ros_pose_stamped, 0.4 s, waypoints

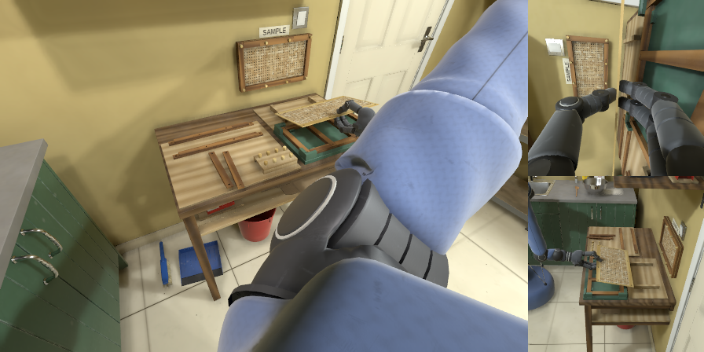R 213 -1012 128, 79 -59 -17, -13 10 -99, 0, tips 0 -8 174, 15 12 176, -15 12 176. Base. Head -63 42. Camera 88 -84 583, 34 -66 -67, -89 -45 0
pose: {position: {x: 0.2130, y: -1.0122, z: 0.1283}, orientation: {x: -0.341, y: 0.684, z: -0.576, w: 0.290}}
gripper: {position: 0.0000}
thumb: {thumb_x: 0.0000, thumb_y: -0.0078, thumb_z: 0.1735}
index: {index_x: 0.0152, index_y: 0.0116, index_z: 0.1764}
middle: {middle_x: -0.0152, middle_y: 0.0122, middle_z: 0.1760}
base: {forward: 0.0000, left: 0.0000, turn_left: 0.000}
head: {pan: -1.098, tilt: 0.729}

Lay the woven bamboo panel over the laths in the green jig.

pose: {position: {x: 0.1723, y: -0.9823, z: 0.1192}, orientation: {x: -0.343, y: 0.679, z: -0.578, w: 0.295}}
thumb: {thumb_x: 0.0000, thumb_y: 0.0063, thumb_z: 0.1664}
index: {index_x: 0.0152, index_y: -0.0054, index_z: 0.1683}
middle: {middle_x: -0.0152, middle_y: -0.0035, middle_z: 0.1690}
